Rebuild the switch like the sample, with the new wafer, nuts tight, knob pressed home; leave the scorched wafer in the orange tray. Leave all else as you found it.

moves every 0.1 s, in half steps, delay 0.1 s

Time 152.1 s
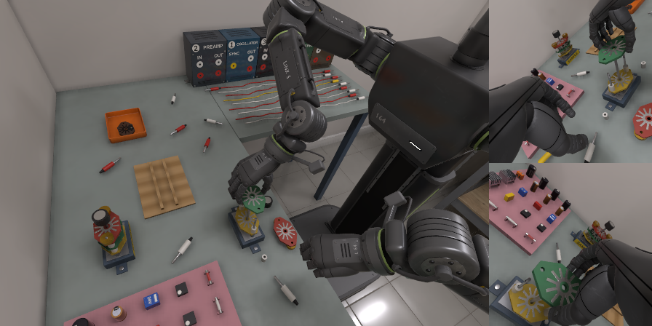C547 R516613333500600500409500459047t512508605i517568605m503568605r489565602l477564592e533542415 L545609299500597524600500499016t513481605i512441606m506464562r492466555l482467550e636585260

Rt500511499i500495500m500495499
Rt500508500i500496500m500496500
R500498504t500506500i500497500
Rt500505500m500497500
Rt500508499
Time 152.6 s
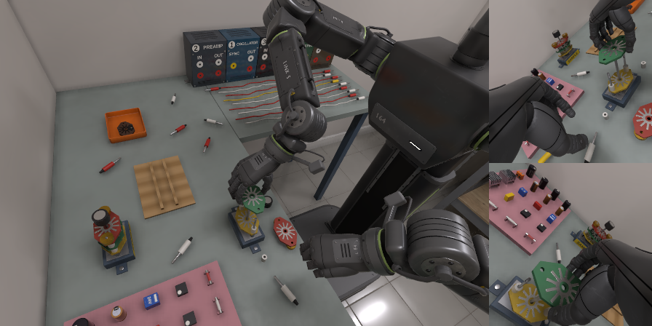C547 R516613334500600500409500459048t513507605i517569605m503568606r489564602l477564592e533542415 L545609299500597524600500499016t513481605i512441606m506464562r492466555l482467550e636585260

Rt500513499i500494500m500495499
Rt500519498i500491499m500494499r501498500
Rt500516498i500492499
Rt500512499i500494499m500495499r500499500
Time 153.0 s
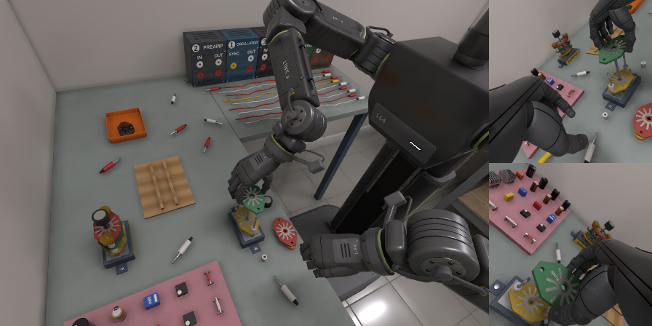C547 R516613334500600500409500459047t513508605i518568606m503568606r490564602l477564592e532542415 L545609299500597524600500499016t513481605i512441606m506464562r492466555l482467550e636585260

R501504502496498500500t500508500i500497500m500496499
R501510502490496499500t499506500
R499520503490494499500t500505500i500498500m500497499
R500528504493496499500t500508500i500497500
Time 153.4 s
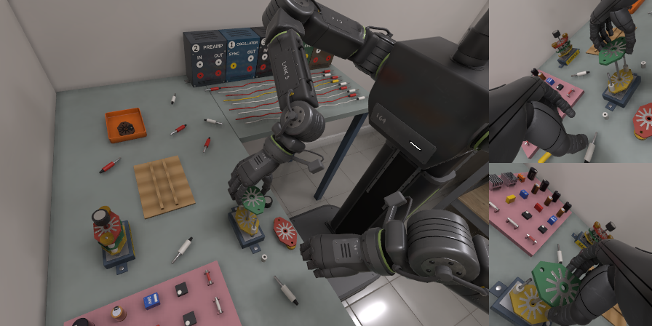C547 R516614333500600497409499458048t512507605i518568605m503568606r489564602l477564592e532543416 L545609299500597524600500499016t513481605i512441606m506464562r492466555l482467550e636585260

R502536503t500513499i500495499m500496499
R501538502t501520497i500491499m500494499r500498500e495520491
R503538501t501523497i500489499m500493499e496520489
R501536502t500519498i500491499e496520489
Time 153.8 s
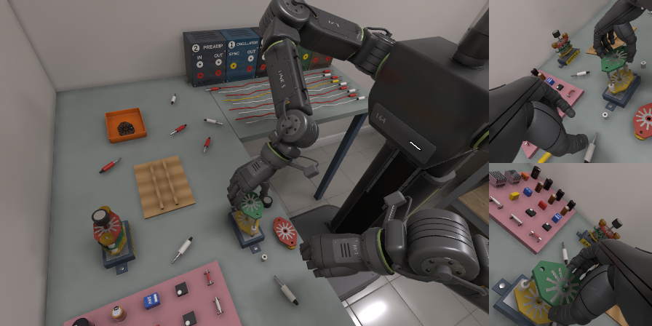C547 R516620333500600495410498456047t513509605i518568605m503568605r489564602l477564592e531547416 L545609299500597524600500499016t513481605i512441606m506464562r492466555l482467550e636585260

R502542503t500513498i500493499m500494499e495526491
R502550503t499510499i500495499m500495499e494532490
R501550502t499508500i500496500e495534487
R501542502t499506500i500497500m500497500e496530489
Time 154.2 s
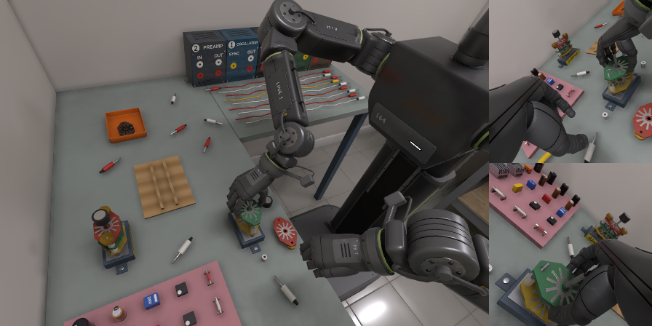C547 R516628333501600495410498456048t513508604i518568605m503568605r489564602l477564592e530550415 L545609299500597524600500499016t513481605i512441606m506464562r492466555l482467550e636585260

R502528503t500506500i500498500r501499499e498520492
R502514503t500511499i500496500m501496499
Rt500517498i499493500m501494499r501498499
Rt500519498i499491500r500499500
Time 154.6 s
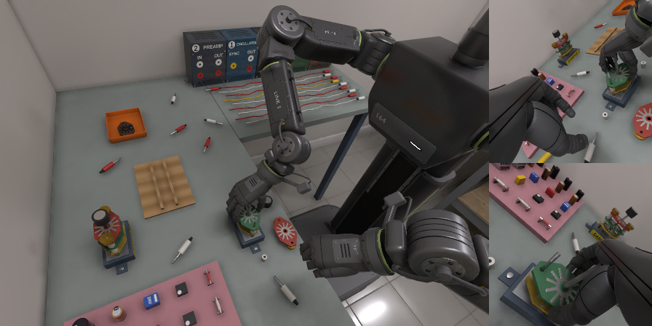C547 R516633333500600495410498456048t513508605i518569605m504568605r490564602l477564592e530554413 L545609299500597524600500499016t513481605i512441606m506464562r492466555l482467550e636585260

Rt500515498i500492499m500494499
Rt500511499i500494499m500495499
Rt500507500i500496500m500496500r500499500
R501498502t500503500i500499500m500499500
R501496502t500501500i500501500m500501500r500501500l500501500
Rt500499500i500501500m500502500r500502500l500502500 L501496502
R501496502t500499500i500502500m500502500r500503500l500503500 L501494502
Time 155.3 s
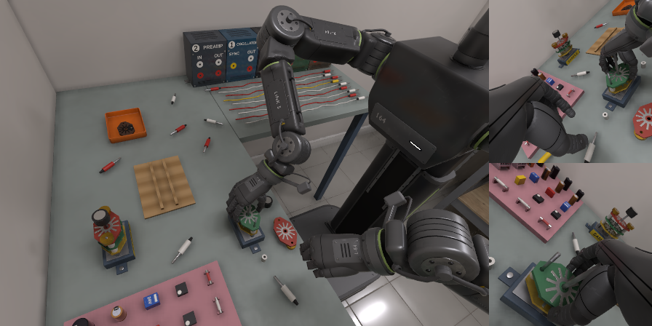C547 R516633333500600495410498456050t513507605i518570605m504569606r489565602l477564592e530554413 L545609299500597524600500499016t513481605i512441606m506464562r492466555l482467550e636585260

R501496502t500498500i500502500m500502500r500503500l500503500
R502492503t500495500i500505500m500506500r500507500l500507500
R502478503t500496500i500505500r500509500l500511499 L494506506
R500460504r500508500 L487516510
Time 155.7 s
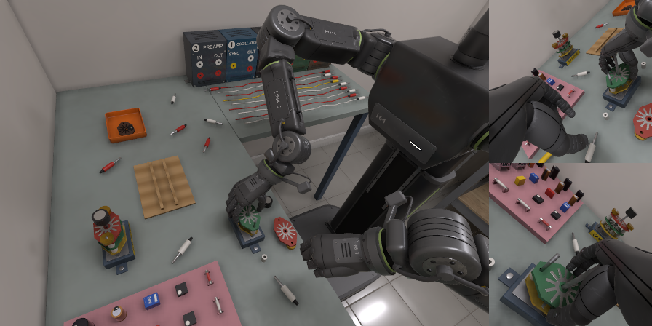C547 R516632333500600495410498456055t513505605i518572605m504572606r489569602l477568592e530554413 L545608299500597524600500499016t513481605i512441606m506464562r492466555l482467550e636584260

R499446510 L477524515503500501500
R496442518l500502500 L469528518
R494450526500494500500e504466535 L461534520504500500500
R492464534500484500500 L455540523504500500500
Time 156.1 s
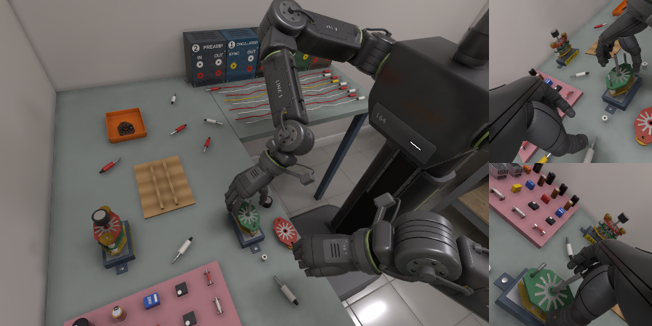C547 R516625334500600495410498456061t512502605i518576605m504576606r489576602l477578591e530550416 L542612300500597526600500499016t513481605i512441606m506464562r492466555l482467550e633587261

R486482552502474499500 L454546524505500502500
R481496568502466499500 L455548523505498502500
R477510582502460499500 L461550520504498500500
R477518586502458499500 L469552518504500500500
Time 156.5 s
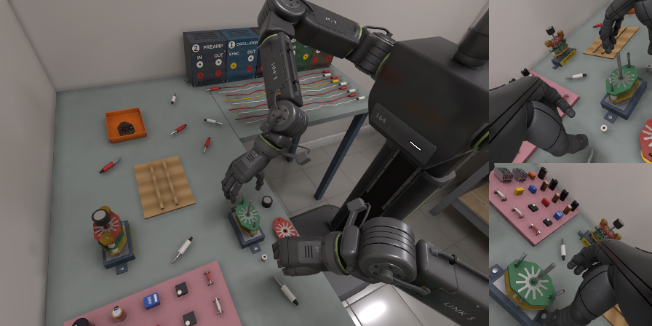C547 R513621342501600496416499445061t512502605i518576605m504576606r489577602l477578591e530546427 L534619303500596529600500499016t513481605i512441606m506464562r492466555l482467550e626592264

R480526575502462499500 L476554514503500501500e481520515
R483532560502468499500e502530565 L483556510
R488542544500478500500 L490554506
R492552534 L495548503
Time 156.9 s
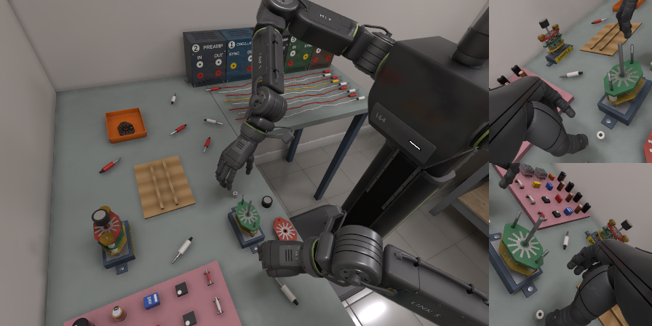C547 R509625355502600497431499427061t512502605i518576605m504576606r489577602l477578591e530549442 L529629306501595531600500499016t513481605i512441606m506464562r492466555l482467550e622595267

R495556524500496500500 L498538501
R499552514 L501528502
R501534506 L501516502
R502516503
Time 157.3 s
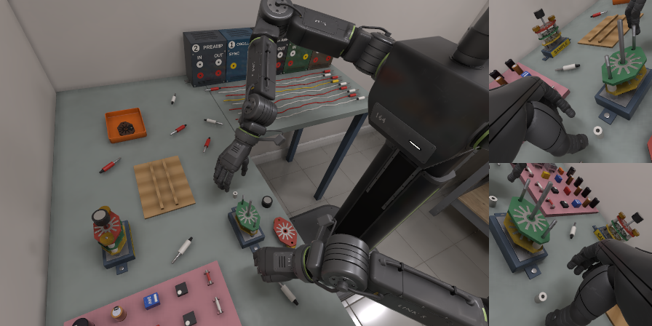C547 R507635360503600497435500424061t512502605i518576605m504576606r489577602l477578591e529557446 L528637306500595531600500499016t513481605i512441606m506464562r492466555l482467550e622599268

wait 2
R503500501 L503498501
hold
R502502499t500505500i500495500m500495500r500494500l500492501 L502502503
R505508497t500511500i500489500m500489500r500489500l500486501 L503506510
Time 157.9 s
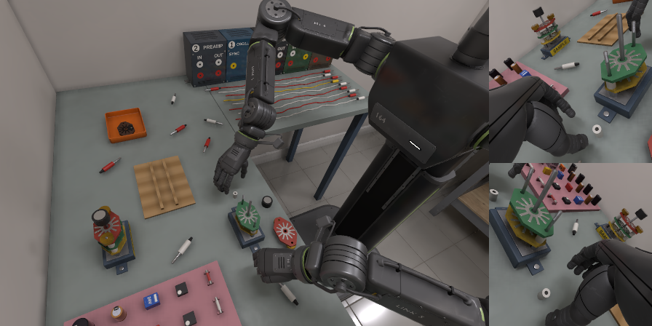C547 R507636360503600497435500424061t512502605i518576605m504576606r489577602l477578591e529558446 L528637306500595531600500499016t513481605i512441606m506464562r492466555l482467550e622599268

R507516496t500512500i500489500m500488500r500488500l500487500 L503512517
R510522494t500511500i500489500m500488500r500488500l500495500 L503516521
R509524495t500509500i500495500m500494500r500495500l500496500 L504520523
R509526495t500503500i500495500m500495500r500495500 L505520520
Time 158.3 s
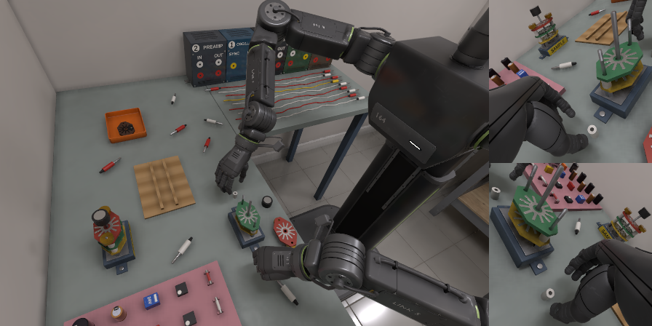C547 R508638359503600497435500424037t513514605i518564606m504564606r489564602l477564592e528560445 L528639308500595531600500499016t513481605i512441606m506464562r492466555l482467550e622600269

R507528496t500503500r500498500 L504522516
R506526499t500503499i500497499m500497499 L502524512
R504524500t501511498i500493499m500496499 L502524508
R503518501t500501500i500499500m500500499 L502520503
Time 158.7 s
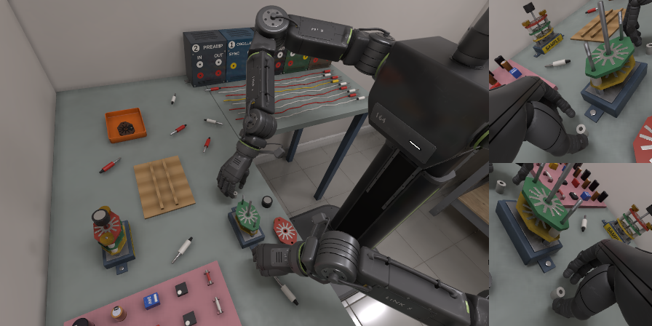C547 R509643358503600498435500424027t513519605i518559605m504559606r489559602l476561592e528563444 L528643311500595531600500499016t513481605i512441606m506464562r492466555l482467550e621602270

R503516501i500502500m500501500 L501516502
R501512502500500500500 L500514500
R501510502e498500488 L503512501
Re499498494 L503506501
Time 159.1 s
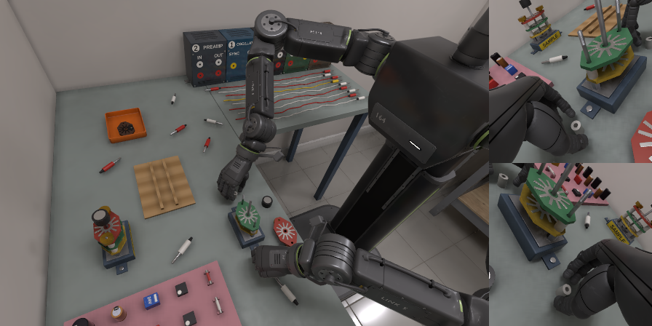C547 R509647358503600497435500424025t513520604i518559605m504558605r489559602l476561592e528566443 L528647312500595531600500499016t513481605i512441606m506464562r492466555l482467550e621604271

hold
R503500501
hold
hold
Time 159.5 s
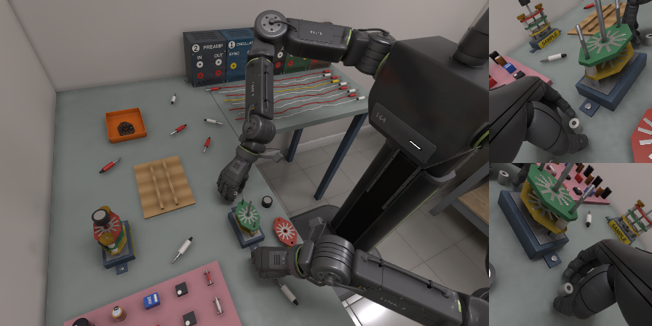C547 R509647358503600497435500424026t512520604i518559605m504558605r489559602l476561592e527565443 L528648312500595531600500499016t513481605i512441606m506464562r492466555l482467550e622604271

hold
hold
hold
R503500498
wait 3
R501498502
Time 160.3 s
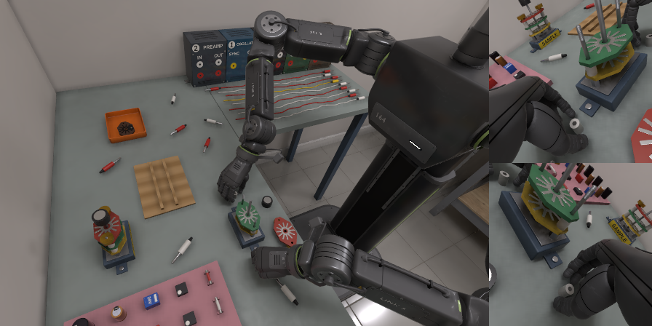C547 R509647358503600498435500424026t512520604i518559605m504558605r489559602l476561592e527566442 L528647312500595531600500499016t513481605i512441606m506464562r492466555l482467550e622604271

hold
Rt500503500i500499500m500498500r500497500l500497500 Lt500496500i500505500
Rt500505500i500497500m500495500r500495500l500495500 Lt500494500i501507500
Rt500505500r500495500l500495500 Li501507500
Rt500504500i500497500m500495500r500495500l501495500 Lt500495500i501507500
Rt500504500i500497500m500495500r500495500l501495500 Lt500495500i501507500
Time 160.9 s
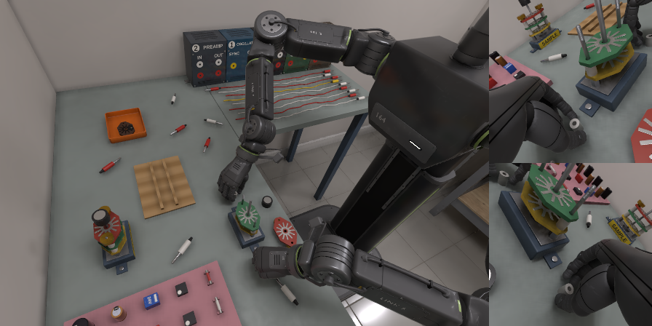C547 R509647358503600498435500424018t513525604i518556605m504554605r489554602l476556592e527566442 L528647312500595531600500499007t513475605i513448606m506464562r492466555l482467550e622604271

Rt500504500i500497500m500495500r500495500l500495500 Lt500495500i501507500
Rt500504500i500497500m500495500r500495500l500495500 Lt500499499i500505499
Rt500505500i500496500m500495500r500495500l500495500 Lt501494498i501507497m500500499r500500499l500500499
Rt500499500m499500500r500495500l500495500 Lt501493498i501508497m500500497r500500497l500500498
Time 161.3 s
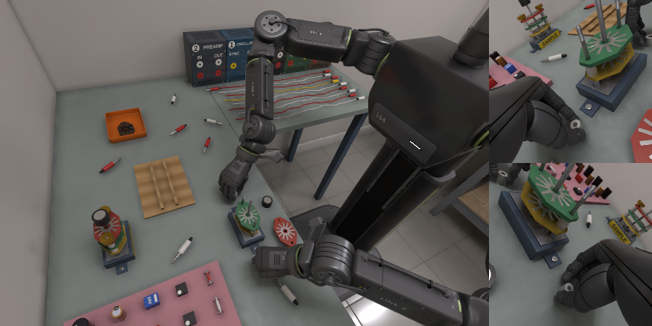C547 R509647358503600497435500424010t513528605i518553605m504549606r489548602l477550592e527565442 L528647312500595531600500499003t513474605i514453606m506464562r492466555l482467550e622604271

Ri500496500m500501499r500494500l500495500 Li501504498
Ri500496500r500496500l500496500 Lt501492498i501503498m500500497l500500498
Li500503498m500500497r500500498l500500498
Ri500496500
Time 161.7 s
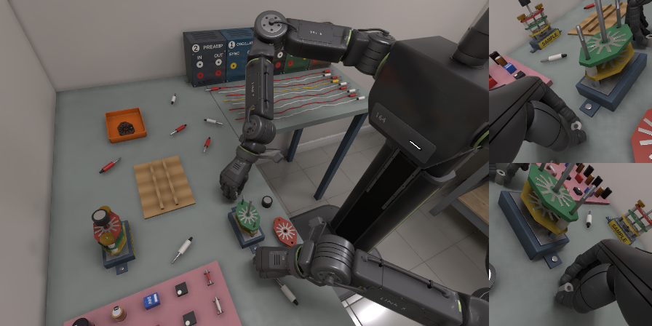C547 R509647358503600498435500424009t513527605i518548605m504550605r489542602l477544592e527566442 L528647312500595531600500499003t513475605i514455606m506463558r492466552l482467547e622604271

Ri500496500
Rt500501500i500495500 Li501503498m500499498r500499498l500499499
Rt500504499i500498500r500501500l500501500
R503496501t500507498i500499499m500499500 L501496502
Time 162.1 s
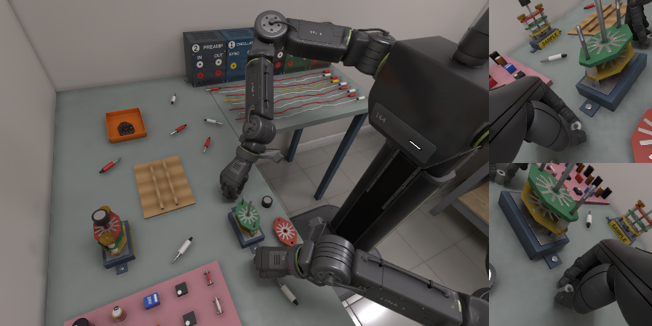C547 R509647358503600497435500424008t513526605i518545606m504550605r489542602l477544592e527566442 L528647312500595531600500499004t513475605i514455606m506463556r492466550l482466546e622604271

R503478501t501507498 L501480502
R503456501t501506499i499498499m500498500r500499500l500499500 L501460502
R503426501i499497499m500497499 L502430499
R503404501e509434508 L503410501
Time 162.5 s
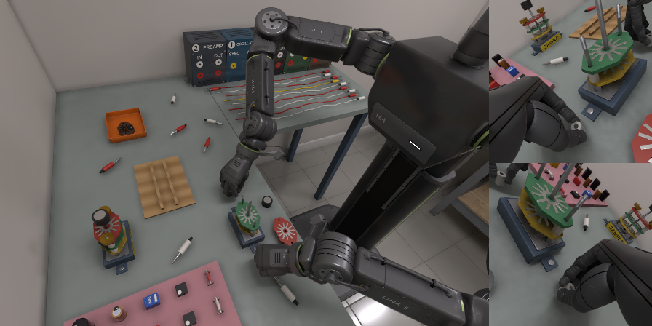C547 R509643358503600497435500424004t513530604i518545605m503550606r489543602l477544592e528564443 L528644311500595531600500499004t513475605i514455606m506462555r492465550l482466545e621603271

R502392499 L503398501
R503394496t499503499 L502398503
R505412488t499504499i500497499m500497499 L499412510
R506432478 L492428518
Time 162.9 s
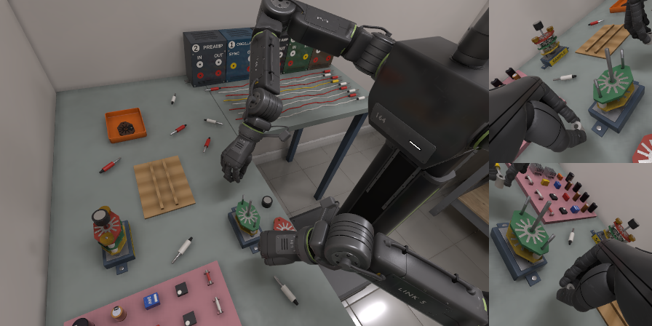C547 R509625357502600497435500424004t513530604i517544605m503550605r489542602l477543592e530553445 L528627312500595531600500499004t513475605i514455606m506462555r492465550l482466545e620597268

R510452460 L485448531e464478509
R512468445t500505498m500496498 L478464542
R515484432r500499500l500499500e494484432 L474478551
R517494428 L471490555
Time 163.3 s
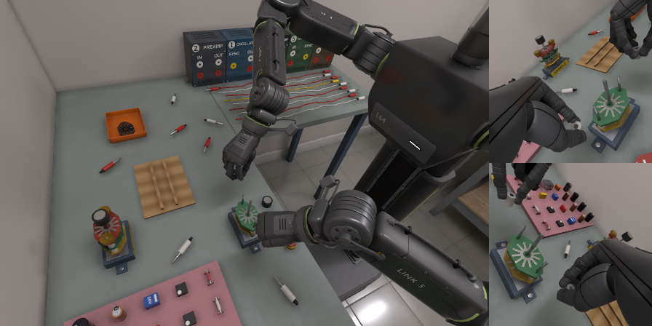C547 R511618350503600498435500424003t513530604i517543605m503549605r489542602l477543592e530547441 L525618317500595531600500499004t513475605i514455606m506462555r492465550l482466545e615593269

R513502442 L477500545
R512506461t499504500i500499500m501497499 L485506531t502491498i500502498
R508506482 L494506517
R505502493t499504499
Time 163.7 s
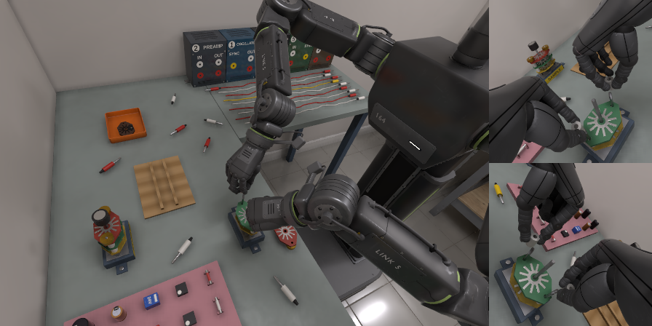C547 R513618341503600498435500424004t513530605i517544605m503549605r489541602l476543592e530546431 L520618324500595531600500499004t513475605i514455606m506462555r492465550l482466545e608594273

hold
hold
hold
R503506501498500501500 L496500500503500485500
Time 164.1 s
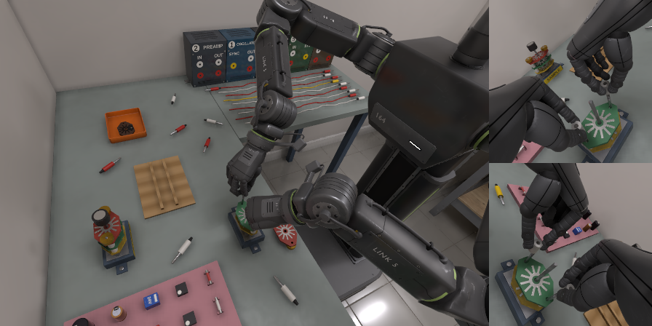C547 R513618340503600498435500424004t513530604i518544605m504549605r489541602l476542592e529547430 L520619324500595531600500499004t513475605i514455606m506462555r492465550l482466545e607594274

R504514503497500502500 L493504499502500471500e463474516
R504524503 L491512500502500471500e465472515
R502532503 L496524500501500481500e479478507
R503538501 L498536501
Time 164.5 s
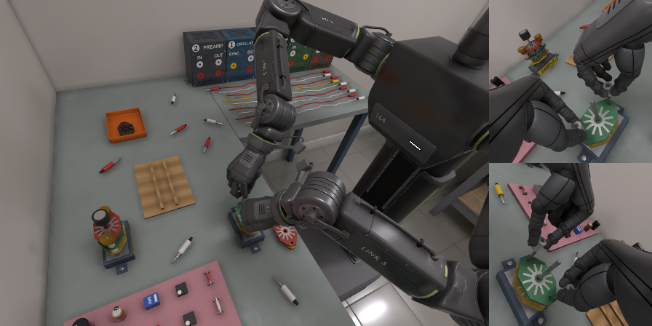C547 R514622340502600496435498424004t513530604i518544605m504549605r489541602l476542592e529549430 L519621324514594532599486499004t514475605i514455606m506462555r492465550l482466545e602590276

R503542501 L503546501
R503538501501500502500 L503546501
R503530501 L503536501
L503522501
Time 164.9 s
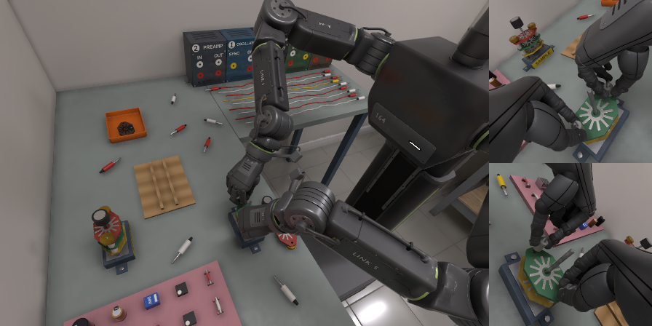C547 R514628340502600496435498424004t513530604i518544605m504549605r489541602l476542592e528553429 L519627324515593533599485499004t514475605i514454606m506462555r492465550l482466545e603592276

hold
hold
R501500502
hold
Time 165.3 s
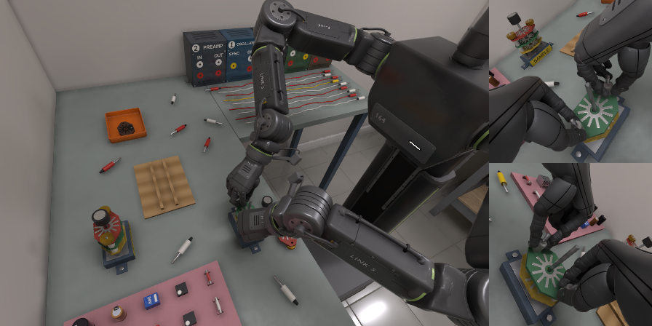C547 R514629340501600496435498424004t513530604i518543605m504549605r489541602l476542592e528554429 L519630324515593533599485499004t514474605i514454606m506462555r492465550l482466545e603593276

Lt500492498i501503498
hold
Rt500503499i500499500m500497499 Lt500494498
Rt500501500i500499500m500499500 Lt501498500i500501500
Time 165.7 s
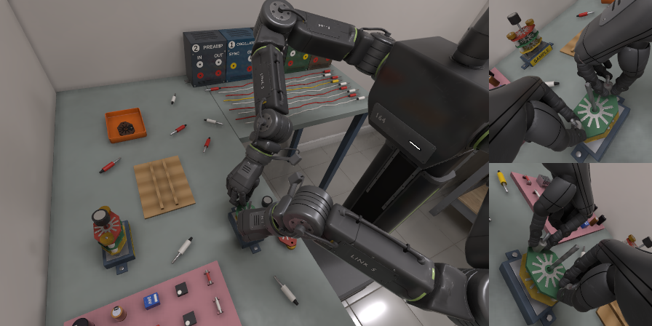C547 R514629340501600496435498424004t513530604i518543605m504549605r489541602l476542592e528554429 L519630324515593533599485499004t513474605i514454606m506462555r492465550l482466545e603593276

R503498501t500499500i500501500m500501500r500501500l500501500 L503498501t501501500i500499500
R503496501t500499500i500502500m500502500r500502500l500502500 L503496501i499498500
Rt500498500i500503500m500502500r500503500l500503500 Lt500502500
R501496502t500497500i500503500m500503500r500503500l500503500 L503494501t500502500i499497501
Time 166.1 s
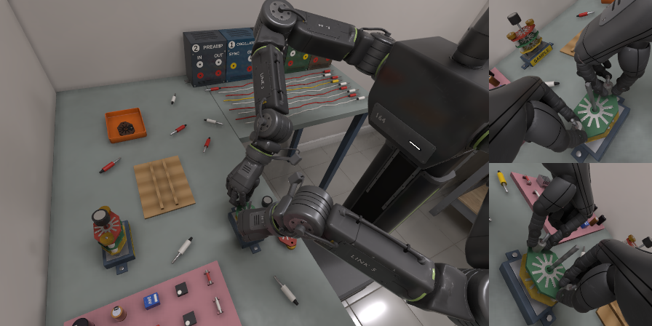C547 R514629340501600497435498424007t513528605i518545605m503551605r489543602l476544592e528554429 L519629324515593533599485499006t513477605i513454606m506462555r492465550l482466545e603593276

R501496502t500494500i500507500m500505500r500507500l500507500 Lt500505500i499492500m500500501r500500501l500500501
R503494501t500490500i500514500m500510500r500516500l500515500 L503494501t500508499i499483498m500501504r500500502l500501502
R503492501t500486500i500518500m500514500r500519500l500516501 L503492501t499505499i499486498m500500505r500500503l500501503
R503476501t500483500i500520500m500517500r500520500l500519501 L504480500t499501500i500493498m500500502l501501502
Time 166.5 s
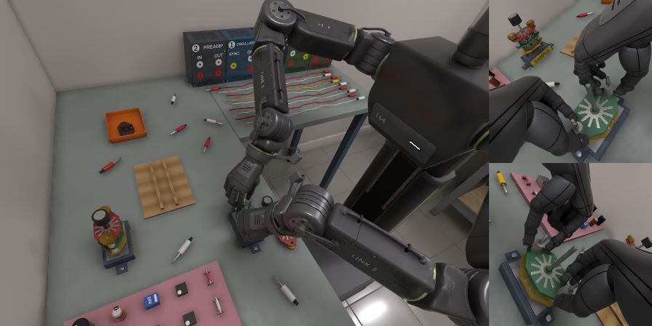C547 R514629340501600496435498424023t513521605i518555605m503558605r489554602l476555592e528554429 L519629324515593533599485499016t513482605i513444607m506463558r492465551l482467547e603593276

R503456501t500482500i500519500m500518500r500520500l500517499e506470503 L507468496t499497500i500499500m500500502r500500502l501501502
R507434501t500486500i500515500m500514500r500517500l500517497e510456506 L517454486499500503500t500497500r500500502l500500501
R514422497500502500500m500507500l501511497e513450502 L527448475497500504500l500500501
R524430493500508500500e511458496 L544450459495500507500i500501500m499500502l500500501
